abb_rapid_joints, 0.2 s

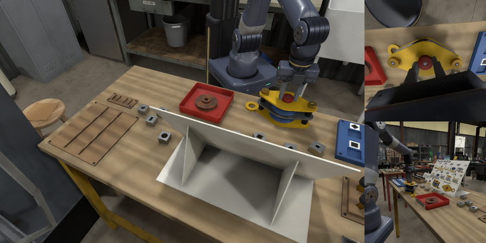R joints 13 22 87 -1 70 24, 470 -95 101, 1 -1 -100, 60 80 0, 36. Torso joints 380. Camera 916 -630 607, -67 22 -70, 36 93 -6
MoveAbsJ [12.8,22.4,86.8,-0.5,70.3,23.9], vmax, fine, tool0;
g_MoveTo 36.2;
Set_torso [380.1];

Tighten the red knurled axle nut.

MoveAbsJ [12.9,22.4,87.4,-0.1,69.7,53.6], vmax, fine, tool0;
g_MoveTo 0.0;
